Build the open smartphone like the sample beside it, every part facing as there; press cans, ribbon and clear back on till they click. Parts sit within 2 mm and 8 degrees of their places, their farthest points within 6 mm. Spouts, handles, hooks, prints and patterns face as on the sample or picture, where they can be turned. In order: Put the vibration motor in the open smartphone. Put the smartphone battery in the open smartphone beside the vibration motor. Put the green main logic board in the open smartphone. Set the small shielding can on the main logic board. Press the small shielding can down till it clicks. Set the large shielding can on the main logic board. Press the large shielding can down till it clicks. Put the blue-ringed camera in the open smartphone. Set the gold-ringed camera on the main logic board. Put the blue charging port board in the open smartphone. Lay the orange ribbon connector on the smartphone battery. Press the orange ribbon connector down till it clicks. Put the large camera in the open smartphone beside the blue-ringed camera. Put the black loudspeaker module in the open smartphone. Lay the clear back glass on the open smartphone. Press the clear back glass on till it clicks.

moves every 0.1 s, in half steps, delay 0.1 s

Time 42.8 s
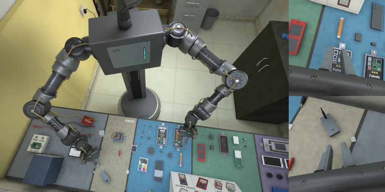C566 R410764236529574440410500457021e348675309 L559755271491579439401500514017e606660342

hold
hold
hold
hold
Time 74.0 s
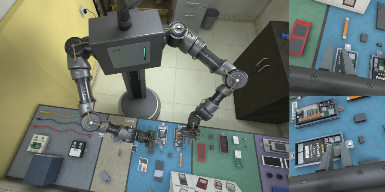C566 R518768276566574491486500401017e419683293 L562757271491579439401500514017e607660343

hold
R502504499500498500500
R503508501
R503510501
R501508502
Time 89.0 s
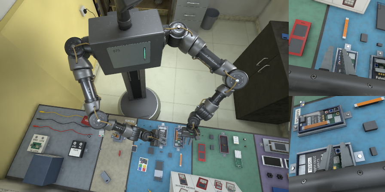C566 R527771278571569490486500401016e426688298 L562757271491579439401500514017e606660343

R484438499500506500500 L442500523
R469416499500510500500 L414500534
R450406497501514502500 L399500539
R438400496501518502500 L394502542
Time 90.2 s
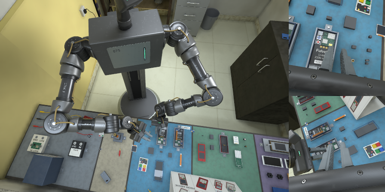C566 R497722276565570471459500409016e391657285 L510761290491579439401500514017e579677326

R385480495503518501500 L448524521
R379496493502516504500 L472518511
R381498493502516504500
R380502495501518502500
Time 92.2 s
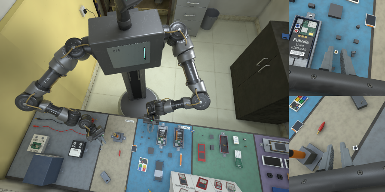C566 R418758271539574445418500443016e336672320 L499766295491579439401500514017e569685324

hold
hold
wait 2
R502498499
hold
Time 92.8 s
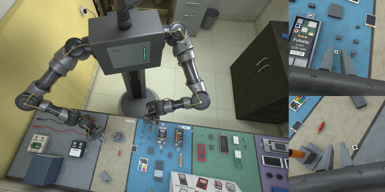C566 R417758271539574445418500443016e336672320 L499766295491579439401500514017e569685324

hold
hold
L497512495
L495522489
L495528489
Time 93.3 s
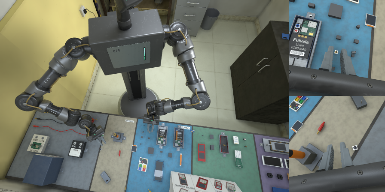C566 R418758271539574445418500443016e336672320 L499766294491579439401500514017e568685324

L496524491
L497518495
L499510498
L500504500500502500500
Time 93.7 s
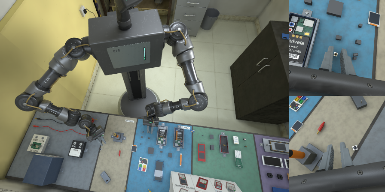C566 R418758271539574445418500443016e336672320 L498771292492579439401500514017e566685323

hold
L500500500
L500500500500500500497
L500500500500500500496
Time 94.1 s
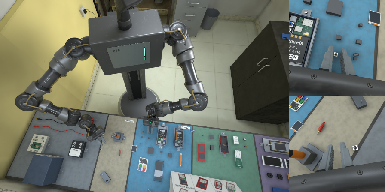C566 R418758271539574445418500443016e336672320 L498772292491579439401500514017e565684322

hold
L500500500500500500497
hold
L500500500500500500497
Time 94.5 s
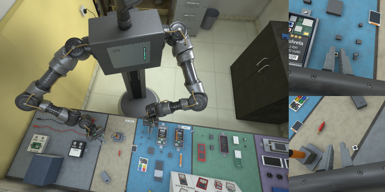C566 R418758271539574445418500443016e336672320 L498772292491579439401500514010e565684322

hold
hold
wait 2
L501492502
L500484500
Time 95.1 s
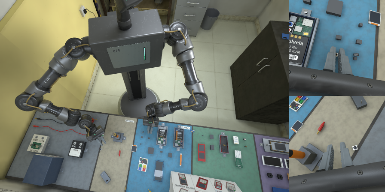C566 R418758271539574445418500443016e336672320 L498772292491579439401500515008e565685322

L503468496
L511460490
L535464470
L555478449
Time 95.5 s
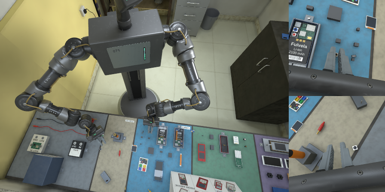C566 R418758271539574445418500443016e336672320 L499766291491579439401500515008e568684323

L570494438
L571504435
L564510443
L553512453
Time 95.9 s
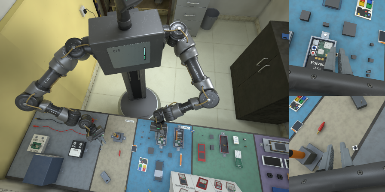C566 R418758271539574445418500443016e336672320 L513765279491579439401500514008e577676323

L539514466
L528516475500498500500
L514512487
hold
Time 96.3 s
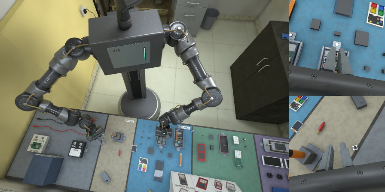C566 R418758271539574445418500443016e336672320 L520768273492579439401500514008e580674325

hold
hold
L498504501
L500510500500498500500
L500514500
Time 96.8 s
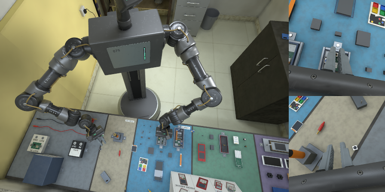C566 R418758271539574445418500443016e336672320 L520769273492579439401500514008e580674325

L500512500
L500508500
L501506502500500500505
hold
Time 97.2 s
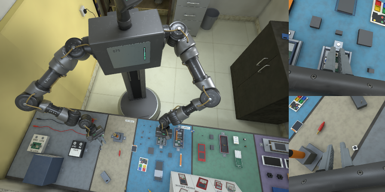C566 R418758271539574445418500443016e336672320 L520771273492579439401500513008e579676325

hold
hold
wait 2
L500492500
L503482501
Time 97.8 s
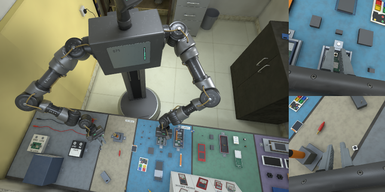C566 R418758271539574445418500443016e336672320 L520771273492579439401500513013e579676325

L509468505
L524458513
L550458531502500499500e553460519
L576468548504500500500e573460536
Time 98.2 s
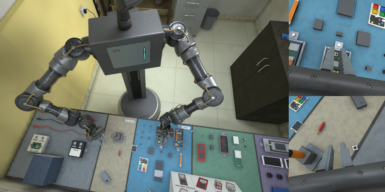C566 R418758271539574445418500443016e336672320 L522766274492579439401500513013e583673326

L592480558504500500500e585464553
L596488561504500500500e591482574
L596494561e589494588
L596496561504500500500
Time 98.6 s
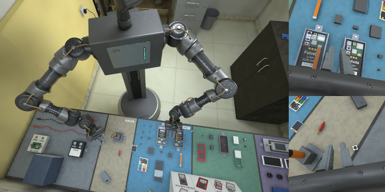C566 R418758271539574445418500443016e336672320 L538761284492580441401500513013e598666336

L596498561e576494599
L595502559502500499500e570496604
L588508555502500499500e556494595
L581512550504500498500e543492581
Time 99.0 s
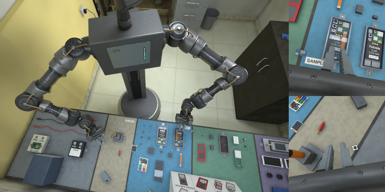C566 R418758271539574445418500443016e336672320 L557760297493582443401500513013e613665355

L564518540e528494560
L547522529e516500539
L526516517
L510508506
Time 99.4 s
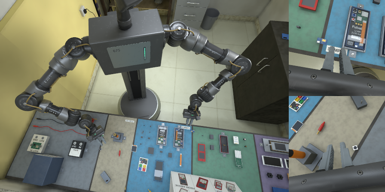C566 R418758271539574445418500443016e337672320 L570763305493583444401500513013e620664368

hold
hold
L510508489
L523514478501502502500
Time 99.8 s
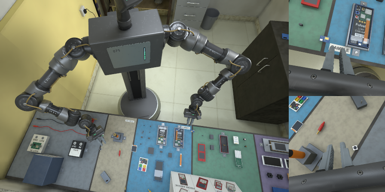C566 R418758271539574445418500443016e336672320 L572765306493583444401500513013e620664369

L532522469
L533524467
L530524470500502500500
L526522475
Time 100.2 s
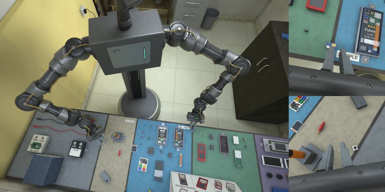C566 R418758271538574445418500443016e336672320 L578769300492583445401499514013e619665367

L520520482
L514518487
L509514491
L505512496
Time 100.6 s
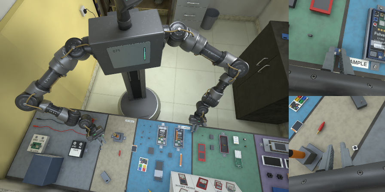C566 R418758271539574445418500443016e336672320 L581773296491583445401499514013e618667365

hold
hold
hold
L500500500500500500497
L500500500500500500496
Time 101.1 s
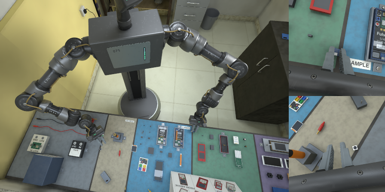C566 R418758271539574445418500443016e336672320 L582774296492583445401500514013e617668365

hold
hold
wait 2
L500494500
L498484501
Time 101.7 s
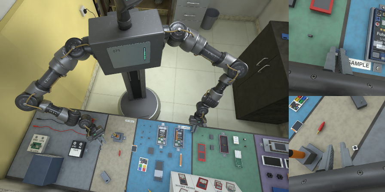C566 R418758271539574445418500443016e336672320 L582774296492583445401500515008e617668365

L489466501
L472454502
L440456504e499480483
L411468509
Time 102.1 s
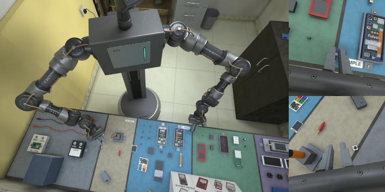C566 R418758271538574445418500443016e336672320 L578767296492583444401500514008e618665366

L392480512502500499500
L386488512502498499500
L384494513
L386498512
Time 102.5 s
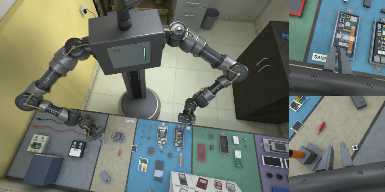C566 R418758271538574445418500443016e336672320 L557763298492583445401500514008e614666358

L386502512e439536434
L388504511e431536431
L397510512e429540439
L409514510500498500500e432542450
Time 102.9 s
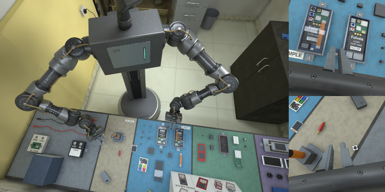C566 R418758271538574445418500443016e337672320 L535764300492583445401500514008e603673345

L433518508e446536466
L454520506e459528480
L478516504
hold
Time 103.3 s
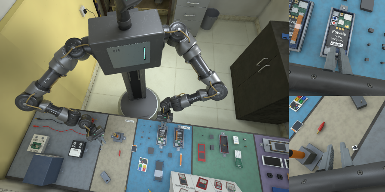C566 R418758271539574445418500443016e337672320 L522767302493583445401500513008e592681337

hold
hold
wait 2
L502498499
hold
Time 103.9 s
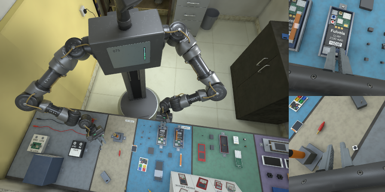C566 R418758271539574445418500443016e337672320 L522768302493583445401500513008e591681337

hold
hold
L501508502500502500500
L503516501500504500500
L503520501500504500500
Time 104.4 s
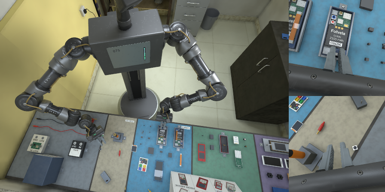C566 R418758271539574445418500443016e337672320 L523769302493583445401500513008e591681337

L500516500
L500510500
L500504500500500500504
L500502500
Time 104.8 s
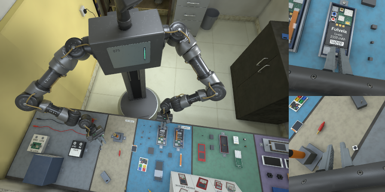C566 R418758271539574445418500443016e337672320 L523772302492583445401500515008e591682338

hold
hold
hold
hold
L500492500
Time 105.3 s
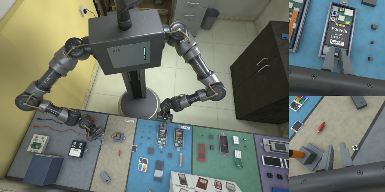C566 R418758271539574445418500443016e337672320 L523772302492583445401500515012e591683338

L500482500500500500506
L505466491498500501500
L511456477
L522456449497500499500
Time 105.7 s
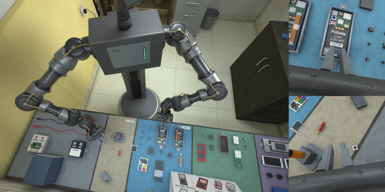C566 R418758271539574445418500443016e337672320 L523767301492583444401500515018e592681337

L534464422496500500500
L540474403
L543480400496500502500e507460486
L545484399496498502500
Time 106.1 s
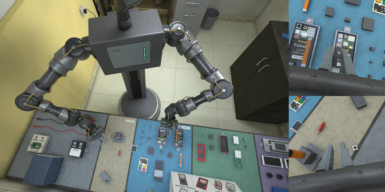C566 R418758271539574445418500443016e337672320 L530761285491582443401500515018e595674336

L545490399496498500500
L539498406496500500500
L535504417496500500500
L528512433
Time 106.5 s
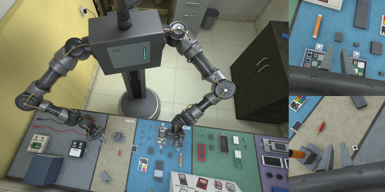C566 R418758271539574445418500443016e336672320 L539759266491580441401500514018e594669333

L521518452496500502500
L512514474
hold
hold
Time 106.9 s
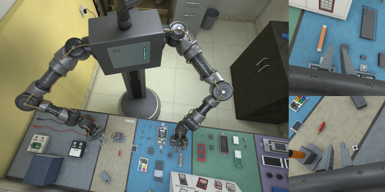C566 R418758271539574445418500443016e336672320 L542762257491579439401499514018e592671332

hold
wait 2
L498502501
hold
hold
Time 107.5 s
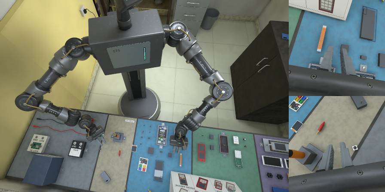C566 R418758271539574445418500443016e336672320 L542762257491579439401499514018e592671332

hold
L511508486
L522516472
L530522461
L532526460
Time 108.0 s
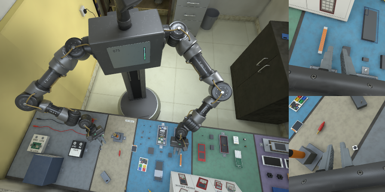C566 R418758271539574445418500443016e336672320 L544764255491579439401499514018e591672331

L530526461499498498500
L526524466
L521522474
L514520482
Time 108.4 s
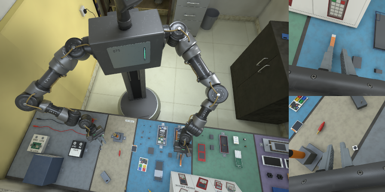C566 R418758271538574445418500443016e336672320 L550769247492579439401500514018e587675329

L508516489
L505512493
hold
hold
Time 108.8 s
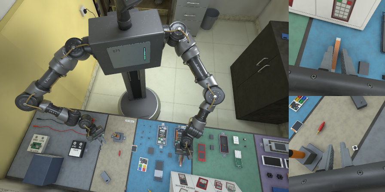C566 R418758271539574445418500443016e336672320 L552772245492579439401500513018e584677329

hold
L501500502500500500497
L501500502500500500496
hold
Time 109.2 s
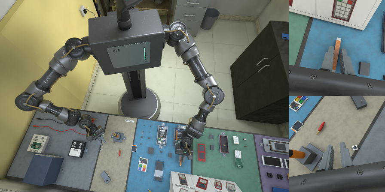C566 R418758271539574445418500443016e336672320 L552773245492579439401500513014e584677329

L500500500500500500497
hold
L500500500500500500497
hold
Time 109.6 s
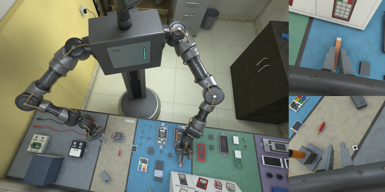C566 R418758271539574445418500443016e336672320 L552773245492579439401500513010e584677329

hold
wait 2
L500492500500500500496
L498484501500500500509
L493466508
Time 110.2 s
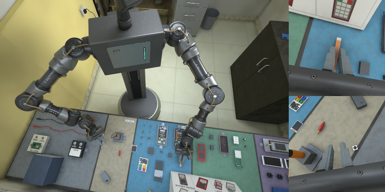C566 R418758271539574445418500443016e336672320 L552772245492579439401500513010e584677329

L485456520e525464501
L468456544
L450472571
L438484587
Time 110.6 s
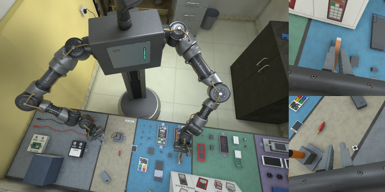C566 R418758271539574445418500443016e337672320 L548764251492579439401500513010e588671329

L434492589
L434498589
L433502587
L433504587e489520501
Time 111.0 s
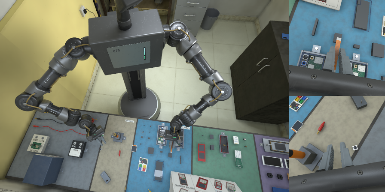C566 R418758271539574445418500443016e337672320 L535763268492579439401500513010e592672333

L434508589
L442512579
L450518568
L462522551
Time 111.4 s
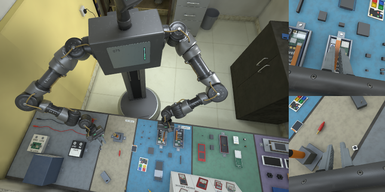C566 R418758271539574445418500443016e337672320 L522764284492579439401500513010e589678333

L474522534
L488514517
hold
hold
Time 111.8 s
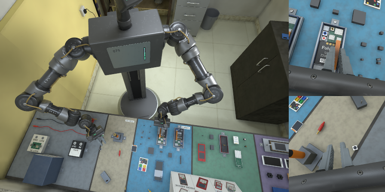C566 R418758271539574445418500443016e336672320 L517768291492579439401500513010e586683334

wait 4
L502498499
hold
hold
hold
L500506500
L500510500
